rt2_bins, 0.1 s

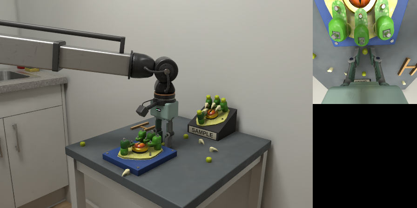R 630 -552 18, 0 0 -100, 0 100 0, 26. Base. Camera 1 -1083 366, 72 64 -27, 67 -74 1

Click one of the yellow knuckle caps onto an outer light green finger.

0 128 128 128 128 128 128 235 128 128 128
